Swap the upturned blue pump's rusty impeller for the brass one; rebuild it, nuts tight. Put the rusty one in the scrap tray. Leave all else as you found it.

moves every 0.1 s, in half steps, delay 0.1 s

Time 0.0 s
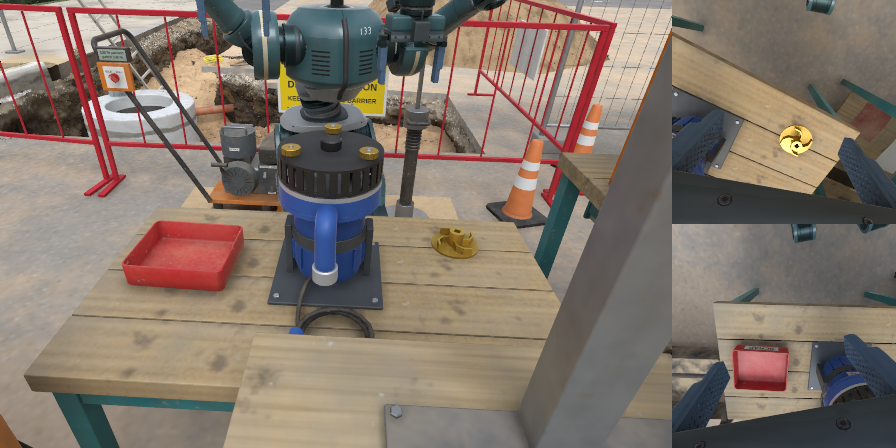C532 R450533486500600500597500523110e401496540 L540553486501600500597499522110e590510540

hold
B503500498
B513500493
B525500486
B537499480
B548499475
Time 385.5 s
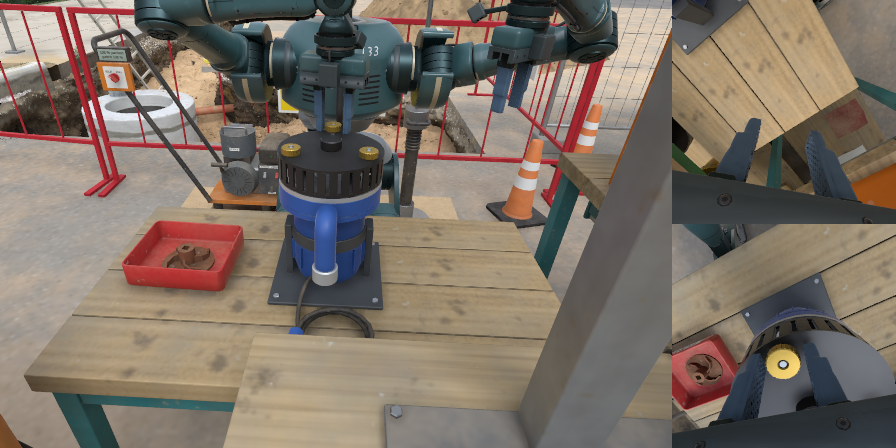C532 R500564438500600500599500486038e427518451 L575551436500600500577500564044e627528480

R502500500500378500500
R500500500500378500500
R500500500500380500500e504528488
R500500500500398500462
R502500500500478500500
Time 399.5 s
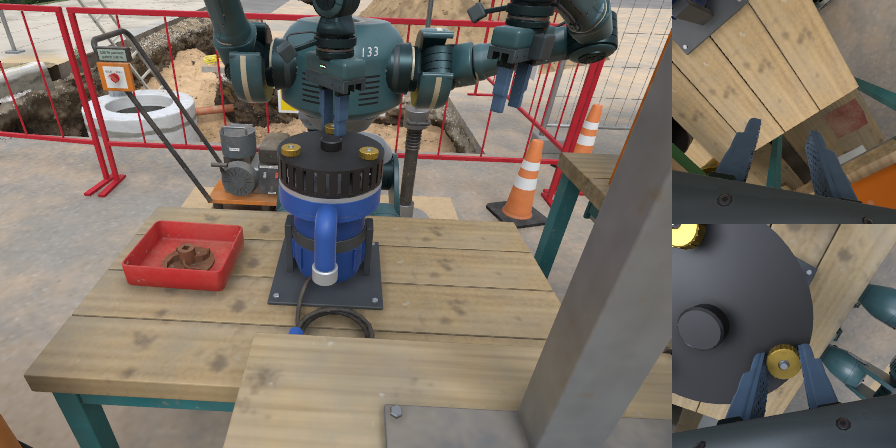C532 R500565438500600500438500579029e438488475 L575551436500600500577500564044e627528480

R502498500500584500500e500500498
R500498500498564500500
Re498504498
R500500500500504502500
hold
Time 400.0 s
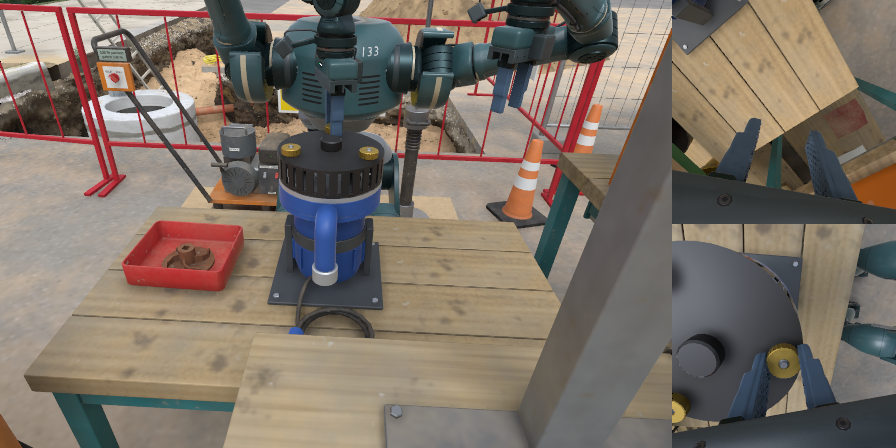C532 R500565438500600500473500596027e438488475 L575551436500600500577500564044e627528480

hold
R500500500500504500511
hold
hold
hold
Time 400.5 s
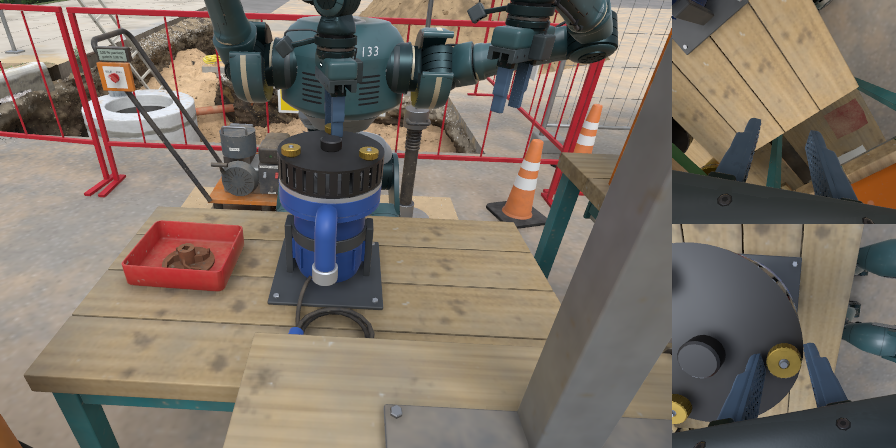C532 R500565438500600500475500597038e439488475 L575551436500600500577500564044e627528480

R500500500500492500500
R500500500500456500500
R500500500502418500500
R500500500502398500500
R500500500500394500500
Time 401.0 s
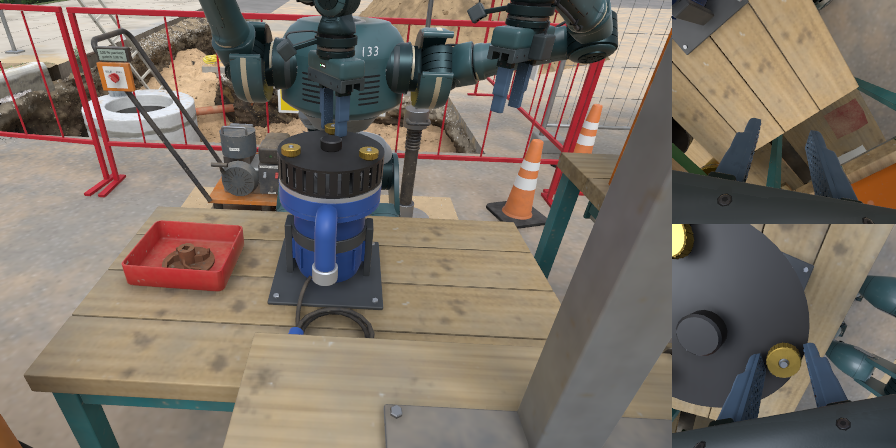C532 R500564438500600501431500572038e434493469 L575551436500600500577500564044e627528480

R500500500500394500500
R500502500500396500500
R500502500500394500500
R500500500500402500500
R500500500500438500500
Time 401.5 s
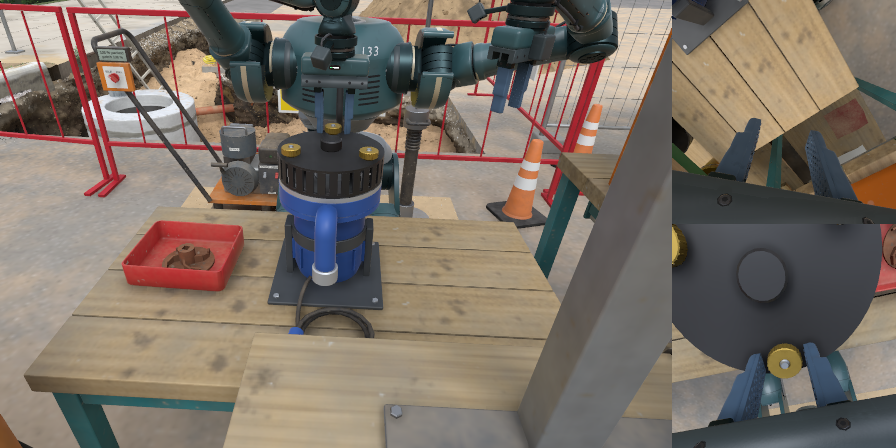C532 R500564438500600500400500492038e430500462 L575551436500600500577500564044e627528480

hold
hold
R500500500500500500462
hold
hold
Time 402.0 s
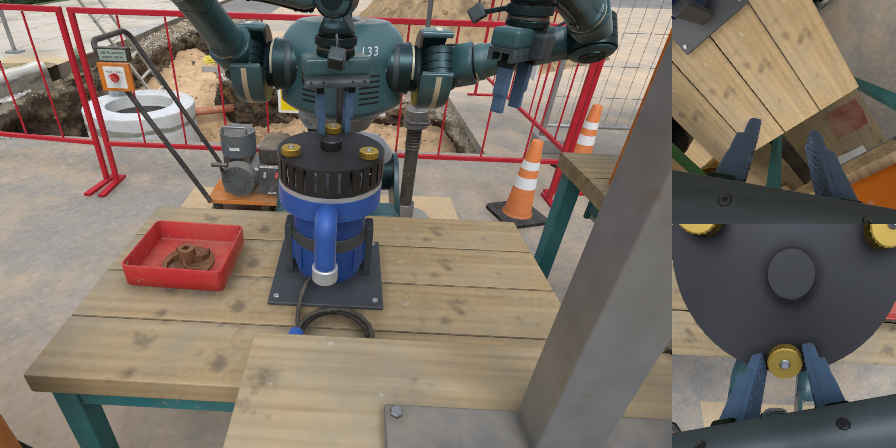C532 R500564438500600500403500474031e429503460 L575551436500600500577500564044e627528480

hold
hold
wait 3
R502500500500530500500e506486510
R502500500500560500500
R500500500500498500500
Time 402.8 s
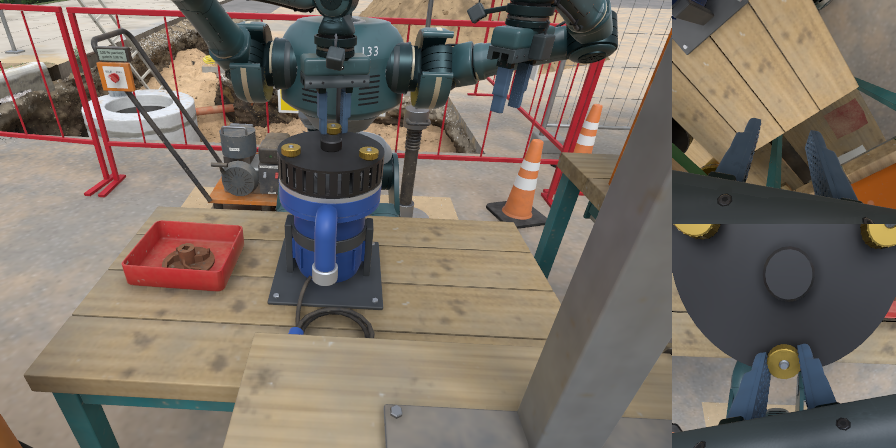C532 R500564438500600500401500487028e430501462 L575551435500600500577500564044e627528480

hold
hold
hold
hold
R502498500500502500517
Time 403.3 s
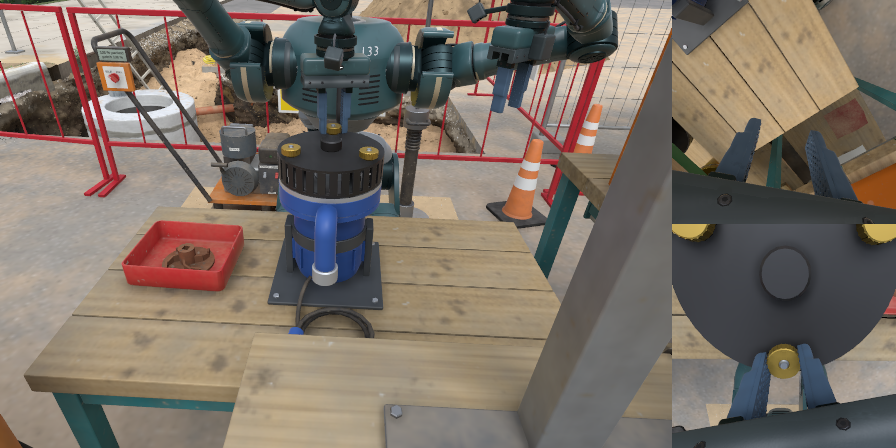C532 R500564438500600500402500479027e429502461 L575551436500600500577500564044e627528481

hold
R500498500
hold
hold
R500498500
R500484500
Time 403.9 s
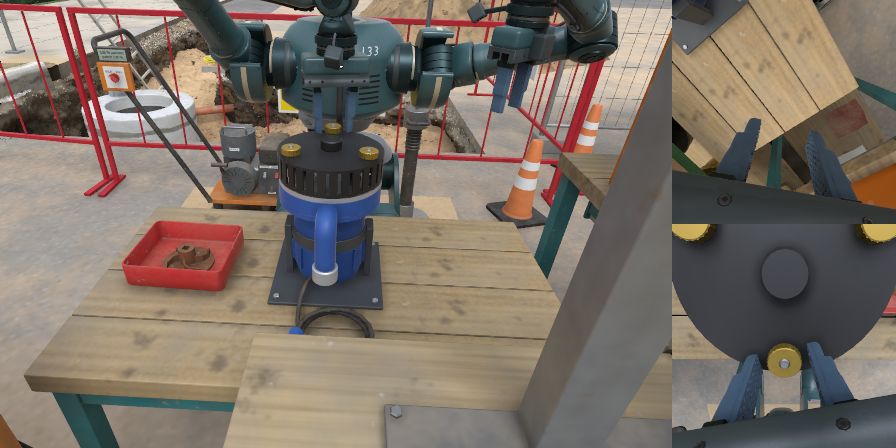C532 R500564438500600500402500480044e429502461 L575551436500600500577500564044e627528480

R496468500
R478452499
R456444501
R422460502
R392482503
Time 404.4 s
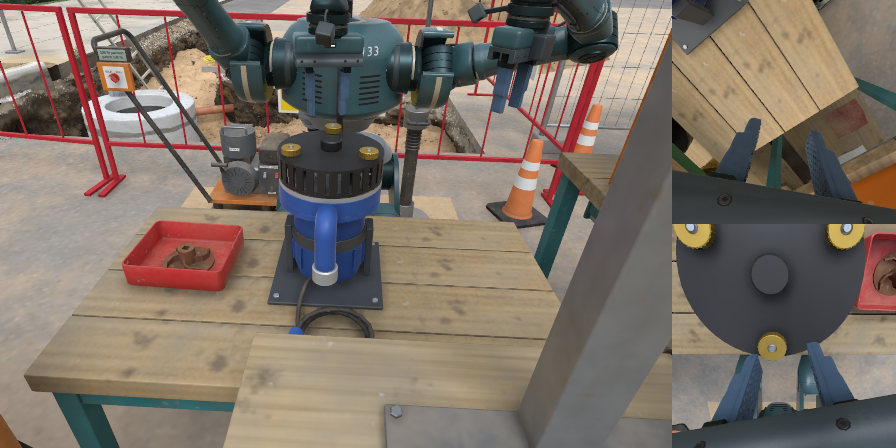C532 R495554438500600500402500480044e425500464 L575551436499600500577500564044e627528480

R376496502e399522543
R376496502e405526549
R386496505
R396496503
R424498502
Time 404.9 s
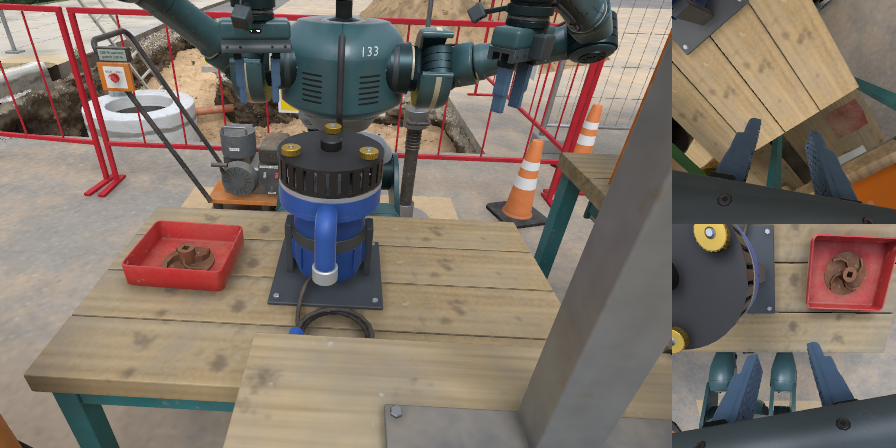C532 R465552439500600500402500480044e400506476 L575551436499600500577501564044e627528481

R454500501
R480500499
hold
hold
R500500500
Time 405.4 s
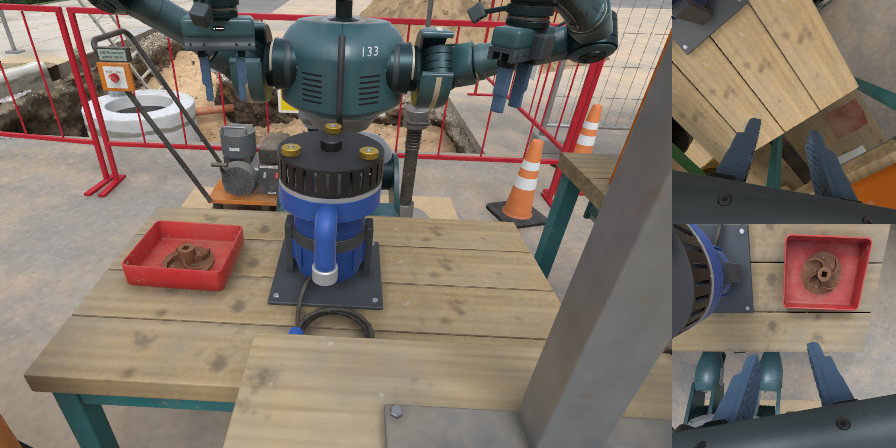C532 R453551439500600500402500480044e392511481 L575551436499600500577500564044e627528481

hold
hold
hold
hold
hold
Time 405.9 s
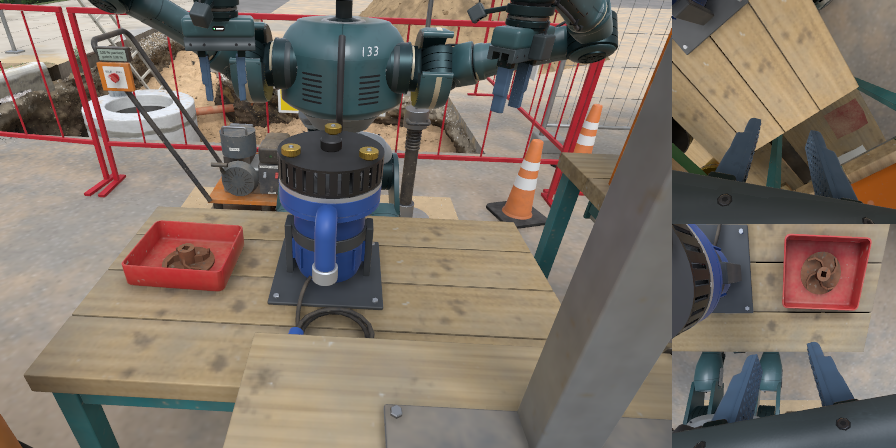C532 R453551439500600500402500480044e392511481 L575551436500600500577500564044e627528480

hold
hold
hold
hold
hold
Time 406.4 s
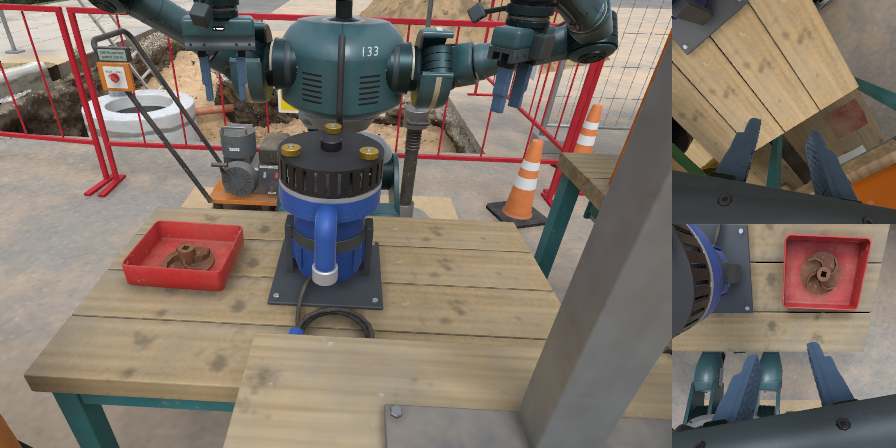C532 R453551439500600500402500480044e392511481 L575551436500600500577500564044e627528480

done
